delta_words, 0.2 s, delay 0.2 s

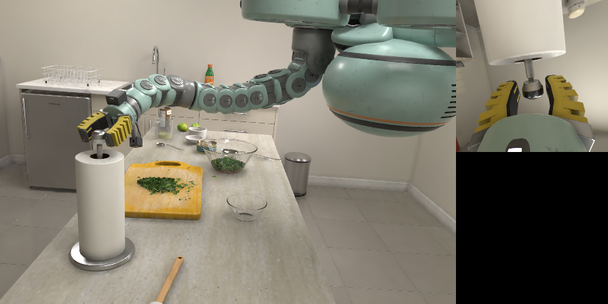R -257 222 774, -30 34 -89, 95 0 -33, 43. Camera 504, 2 29 96, 100 -7 0

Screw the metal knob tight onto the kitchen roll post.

R near 1 tipaway 0 close 43
